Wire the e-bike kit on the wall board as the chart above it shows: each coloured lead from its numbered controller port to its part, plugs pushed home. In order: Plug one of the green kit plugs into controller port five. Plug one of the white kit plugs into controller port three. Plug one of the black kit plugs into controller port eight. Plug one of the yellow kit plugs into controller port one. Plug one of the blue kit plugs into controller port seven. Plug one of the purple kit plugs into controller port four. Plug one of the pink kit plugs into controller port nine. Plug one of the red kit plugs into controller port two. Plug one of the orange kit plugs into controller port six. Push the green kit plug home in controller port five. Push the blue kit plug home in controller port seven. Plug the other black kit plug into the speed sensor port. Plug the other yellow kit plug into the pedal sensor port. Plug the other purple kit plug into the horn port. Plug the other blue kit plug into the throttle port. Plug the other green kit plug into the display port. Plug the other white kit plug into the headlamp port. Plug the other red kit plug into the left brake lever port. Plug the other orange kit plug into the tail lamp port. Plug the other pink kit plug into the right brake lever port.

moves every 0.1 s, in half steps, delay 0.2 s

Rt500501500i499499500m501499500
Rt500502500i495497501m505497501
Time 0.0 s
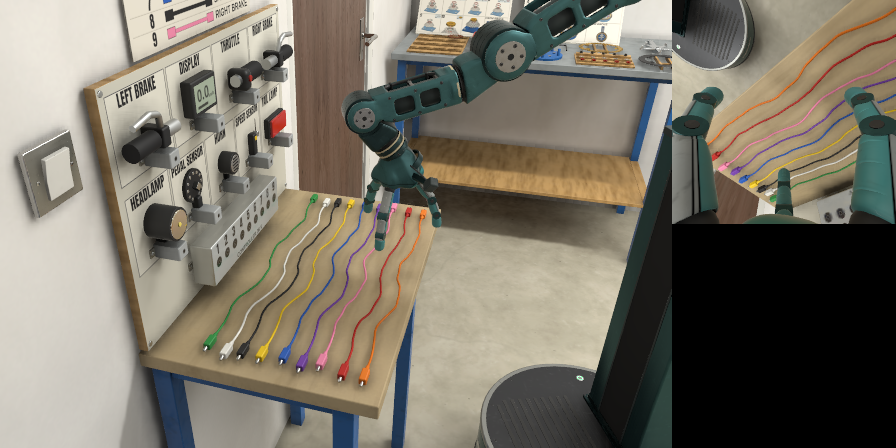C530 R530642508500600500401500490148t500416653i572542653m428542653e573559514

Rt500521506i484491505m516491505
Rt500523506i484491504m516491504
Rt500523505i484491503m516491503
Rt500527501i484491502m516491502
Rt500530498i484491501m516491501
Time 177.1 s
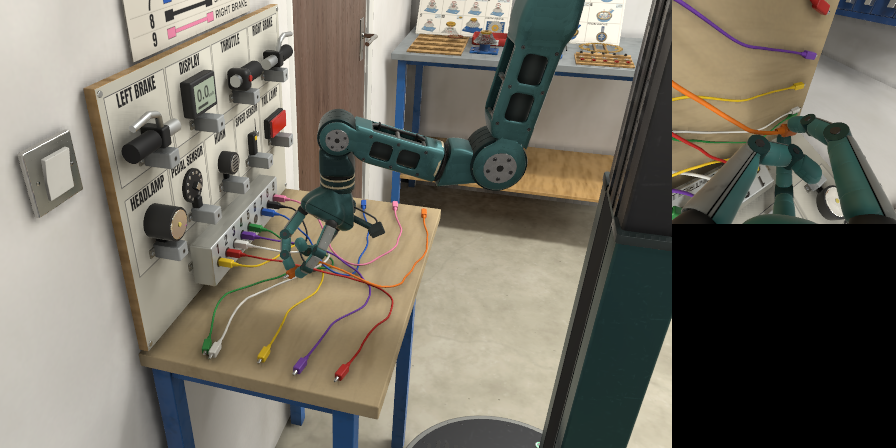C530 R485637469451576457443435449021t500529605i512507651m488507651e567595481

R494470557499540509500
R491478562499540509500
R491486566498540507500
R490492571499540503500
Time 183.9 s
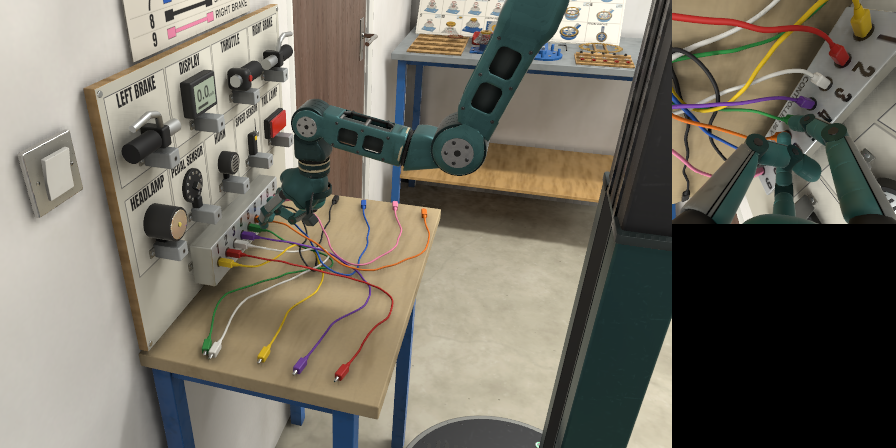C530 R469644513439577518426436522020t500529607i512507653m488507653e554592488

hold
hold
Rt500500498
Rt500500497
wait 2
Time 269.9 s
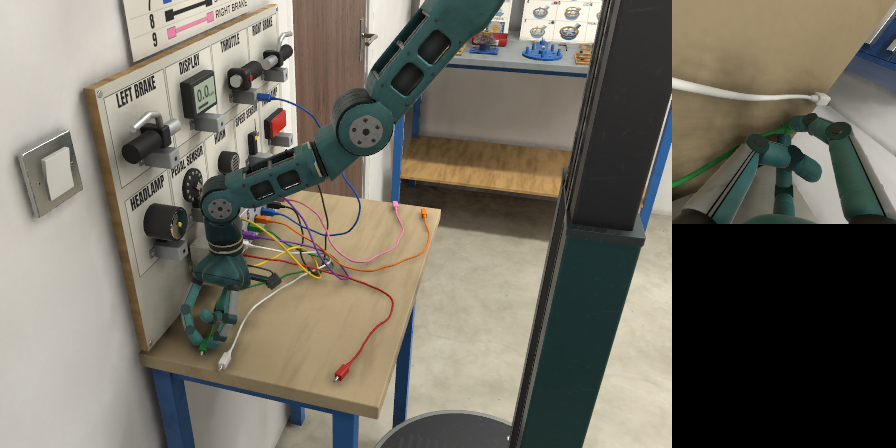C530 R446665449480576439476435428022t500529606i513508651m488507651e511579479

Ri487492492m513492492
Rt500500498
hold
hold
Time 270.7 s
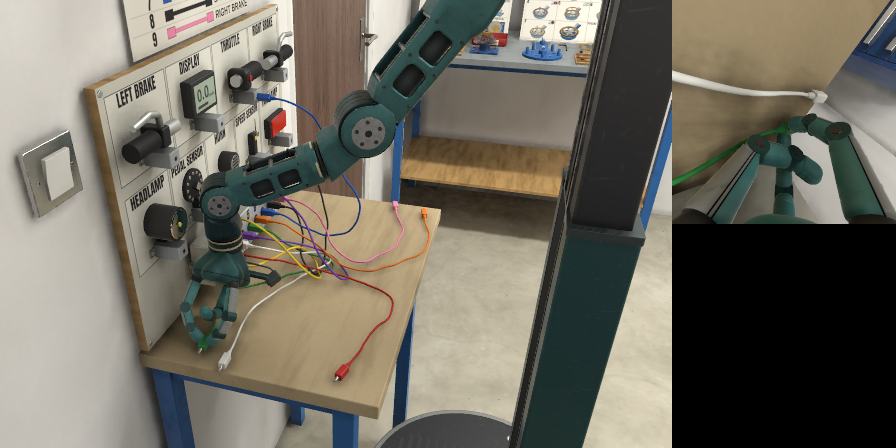C530 R446661449480576439476436427022t500529604i513508651m489507650e515581480

R531412498490522495500
R539420496487528494500
R542426492485530492500
R542426492483532493500
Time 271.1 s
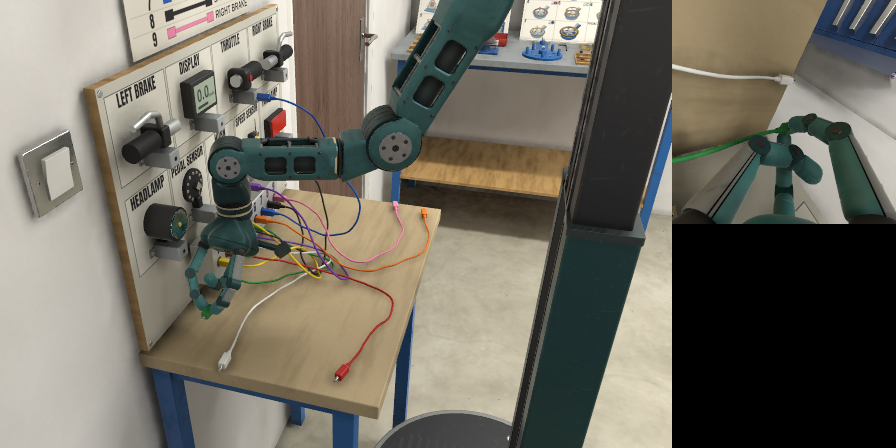C530 R452644449473574438464433435022t500529605i513508651m489506650e526588481

R539428491482530496500
R538432494480530498500
R536436494480528503500
R534442495479528507500
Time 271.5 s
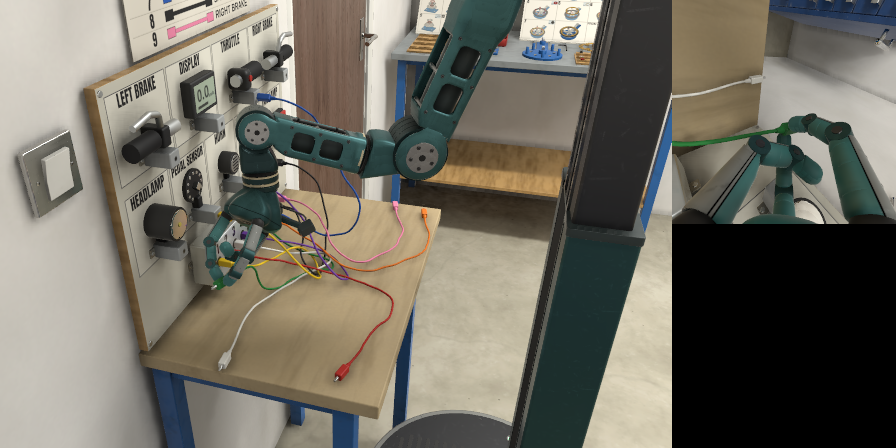C530 R459629448461567437450427453022t500529604i513508651m489506650e537592483

R532444494480528509500
R530444494479526507500
R525452494480522504500
R520462496484518503500
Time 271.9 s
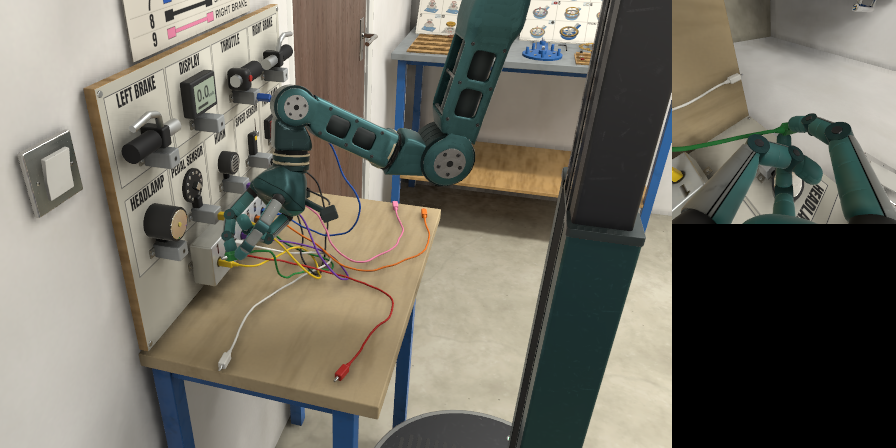C530 R466617447445556438447419474022t500529604i513508651m489506650e549595484

R512478498
R504492499
R500500500500500500500
hold
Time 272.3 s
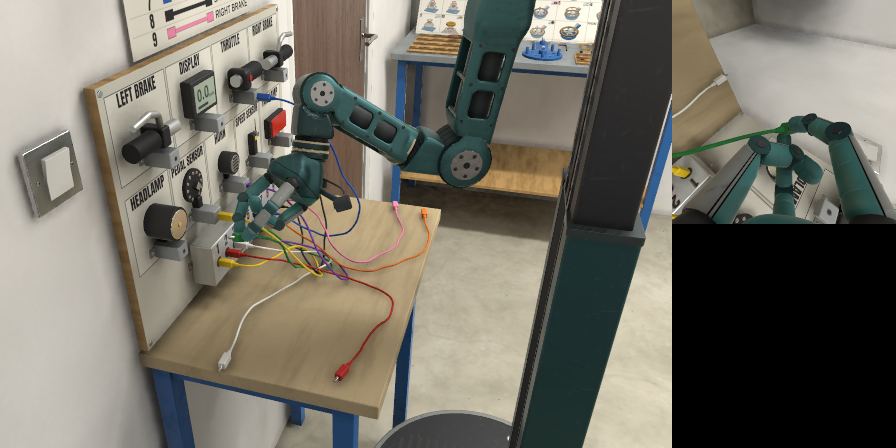C530 R468612446440551439446417484022t500529604i513508651m489506650e553596484

R500500500
hold
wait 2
B493500500
B481500500
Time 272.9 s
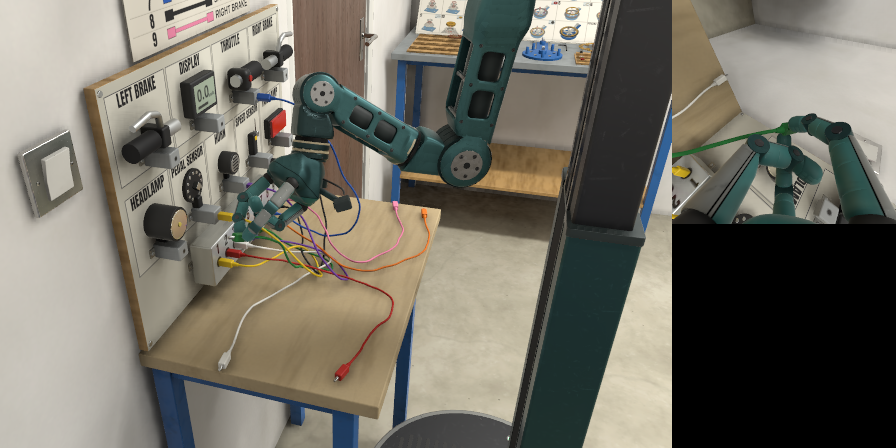C530 R468612446440551439446417484022t500529604i513508651m489506650e553596484

B467500500
B455500500
B445500500
B438500500
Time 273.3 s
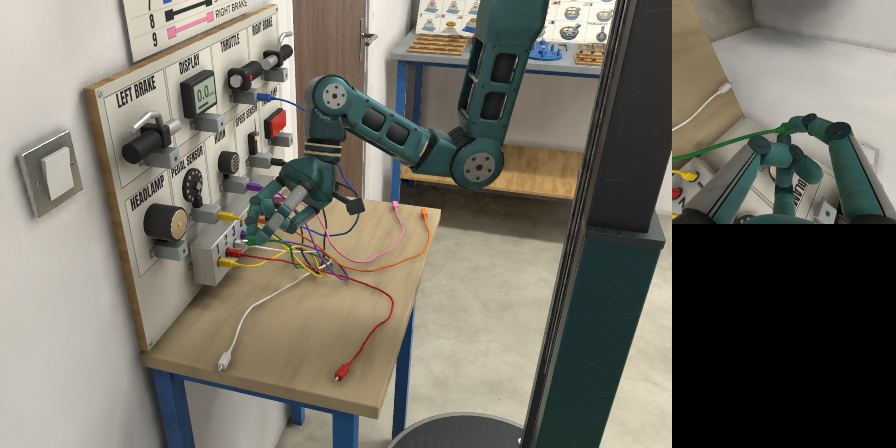C530 R478612443440551439446418484022t500529604i513508651m489506650e564596481

B435500500
B434500500
B436500500
B442500500
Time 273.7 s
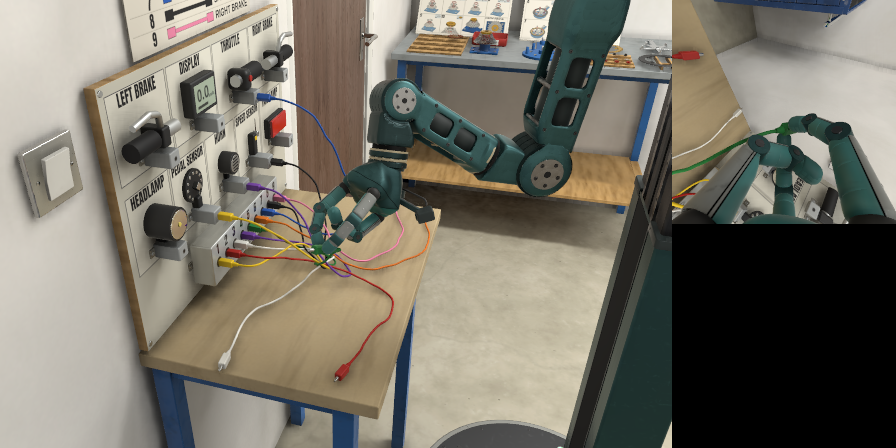C530 R505612435440551439446417484022t500529604i513508651m489507650e589596474

B451500500
B463500500
B475500500
hold
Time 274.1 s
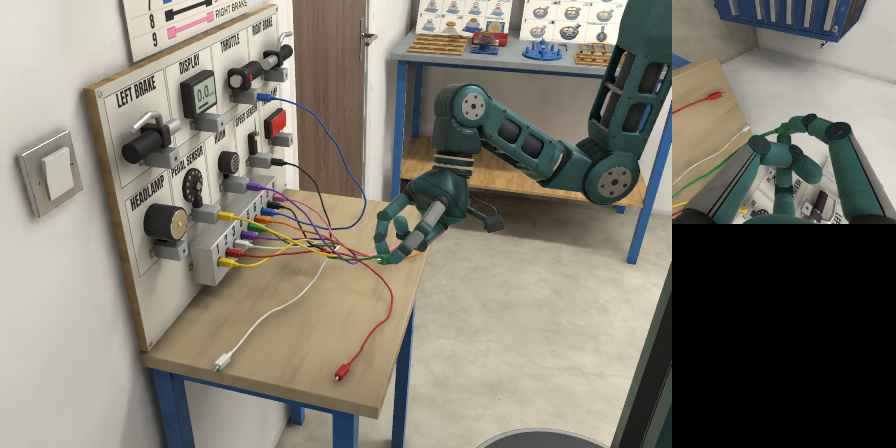C530 R527611429439551439447417484022t500529605i513508651m489507650e609596468

hold
hold
B499500500
hold
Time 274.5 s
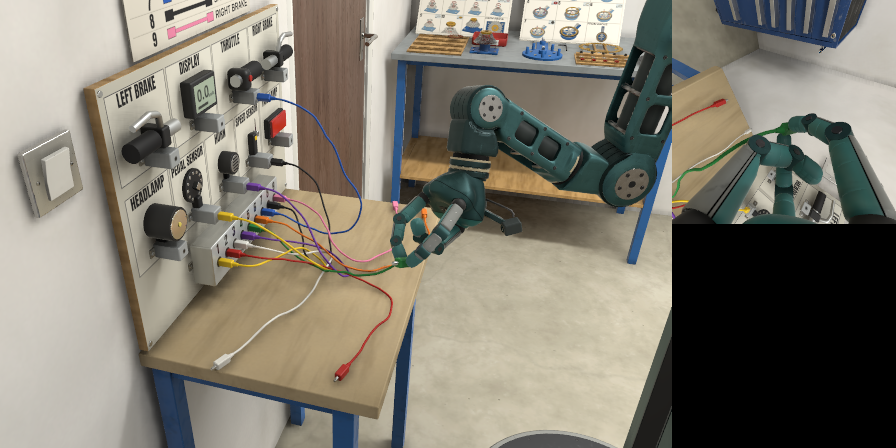C530 R527612429440551439446417484022t500529604i513508651m489506650e612596467

R496492512496506501500
R480486528492512501500
R455480549487518500500
R439474565485524499500
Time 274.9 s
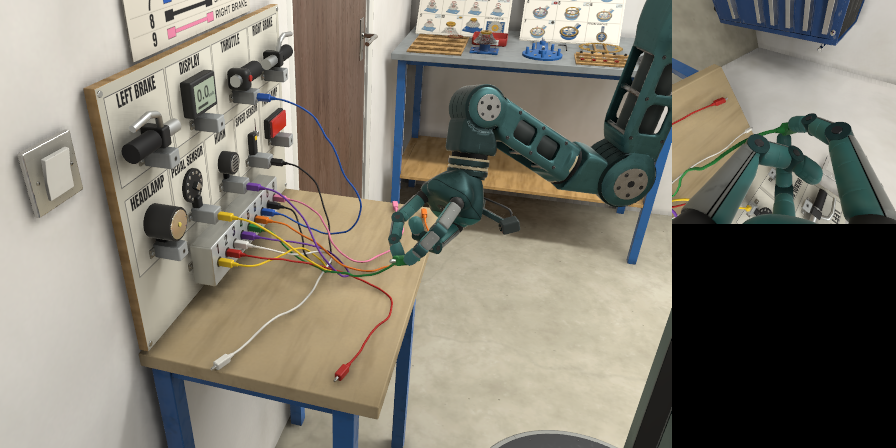C530 R526610431437549440446417488022t500529604i513508651m489506650e611595467

R434470575482528497500
R435466577482530497500
R436466574482528497500
R436466574483528499500
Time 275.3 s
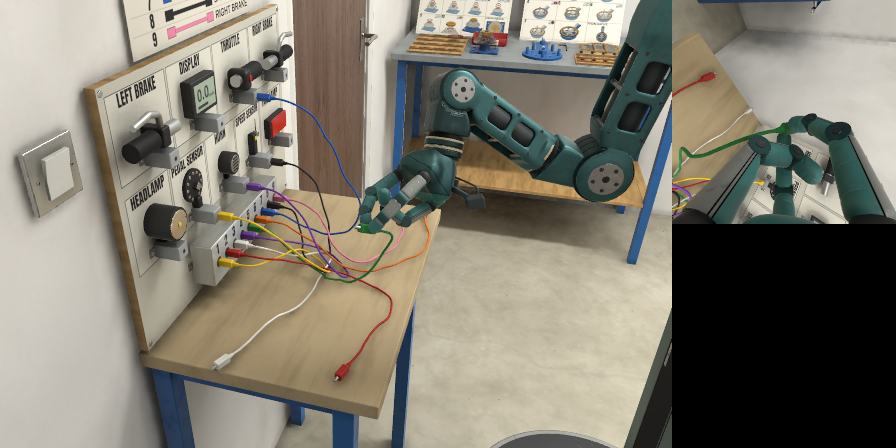C530 R512604446427544447444417508022t500529604i513508651m489506650e603594470

R434468575484528497500
R434468575483528493500
R434466575482526491500
R435466577482526491500
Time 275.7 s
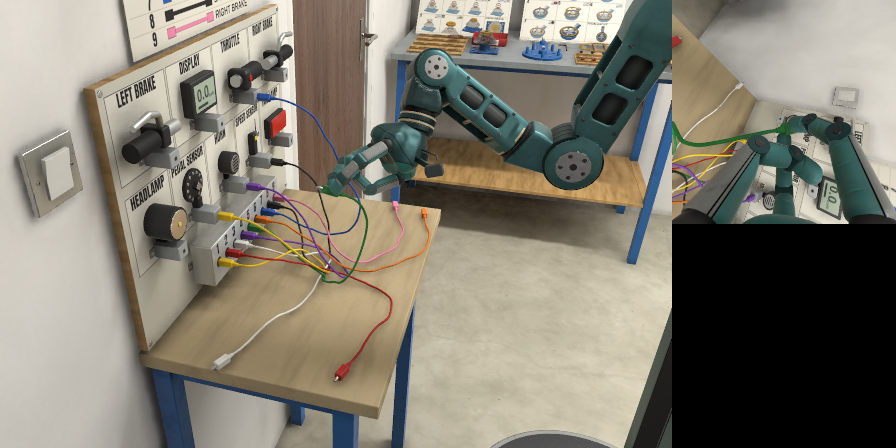C530 R499597462419540457446421529022t500529604i513508651m489506650e593591476

R435466577482526489500
R434466575483526487500
R432466575484524484500
R430470574484522482500
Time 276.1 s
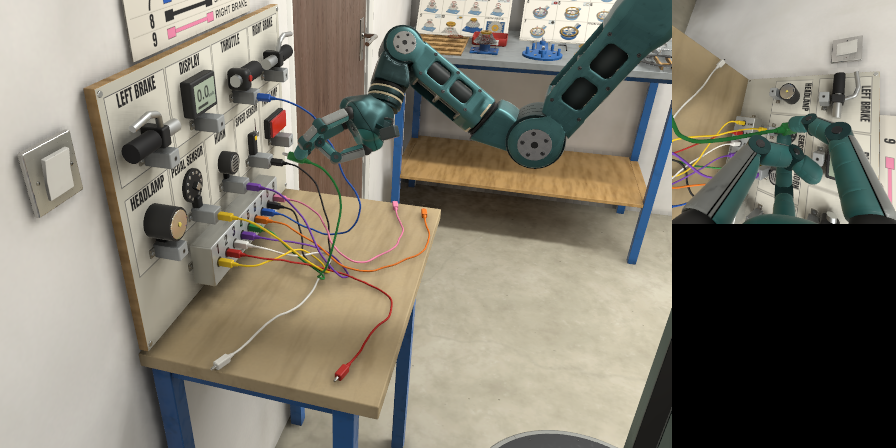C530 R485591478415542467447430548021t500529605i513508651m489506650e580584484

R430476568486520477500
R429482559489518474500
R436492542494512475500
R451502523497506478500
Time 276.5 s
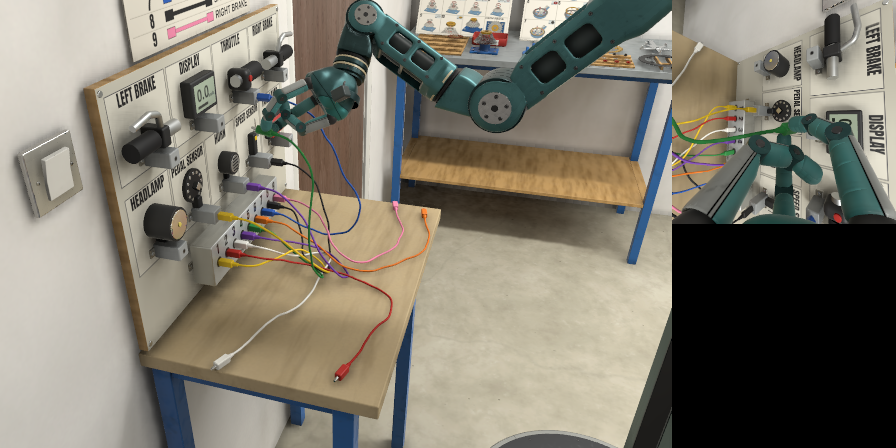C530 R471586492418551474445444562022t500529604i513508651m489506650e565570493

R463506510499502485500
R470504506500502494500
R480502504
hold
